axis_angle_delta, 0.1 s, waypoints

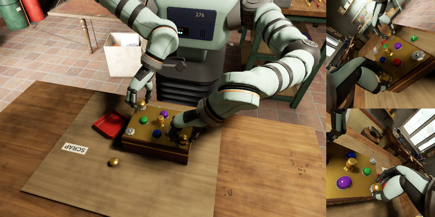R 507 -74 114, -1 0 -100, 79 -61 0, 23, tips 12 22 105, 21 57 105, 5 57 105. L 607 76 113, 0 1 -100, -13 99 1, 23, tips 13 -22 104, 21 -58 105, 5 -58 105. Base. Camera 946 119 558, -68 -20 -70, -26 97 -2

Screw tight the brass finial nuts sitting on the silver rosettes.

right position: -0.2 0.0 0.0; rotation: 0.01 0.00 1.00 38.8; gripper: 2.9; thumb: 0.0 -0.4 0.0; index: 0.0 0.2 0.0; middle: 0.0 0.2 0.0
left position: -0.1 -0.1 0.1; rotation: -0.01 0.00 1.00 38.9; gripper: 2.6; thumb: 0.0 0.1 0.0; index: -0.1 -0.1 0.0; middle: 0.0 -0.1 0.0
base: 0.0 0.0 0.0
